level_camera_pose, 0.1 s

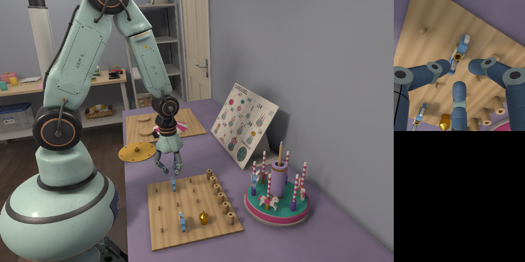R -119 518 785, 0 100 0, 98 0 21, 26, tips 0 -21 146, 18 11 147, -18 10 147. Base. Camera 616, -2 42 91, 100 5 0
R470629446500600500598500521026t500500500i500500500m500500500 B500500500

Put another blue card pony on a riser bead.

R470630446500600500598500521026
